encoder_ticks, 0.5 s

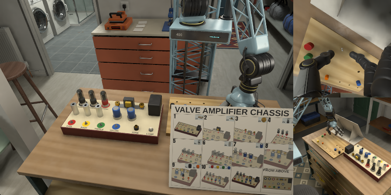R joints -21 47 9 102 -21 33 95, 660 284 74, 4 -6 -100, 64 -77 7, 46, tips 0 -36 176, 30 123 159, 0 34 178, -30 125 157. Torso joints 559. Base. Camera 1363 160 708, -74 -29 -61, -33 94 -5
1814,2580,2155,3208,1813,2429,3128,46,0,-36,176,30,123,159,0,34,178,-30,125,157,559,0,0,2048

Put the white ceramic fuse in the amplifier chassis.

1835,2587,2162,3210,1816,2413,3110,46,0,-36,176,30,125,156,0,33,178,-30,125,157,559,0,0,2048
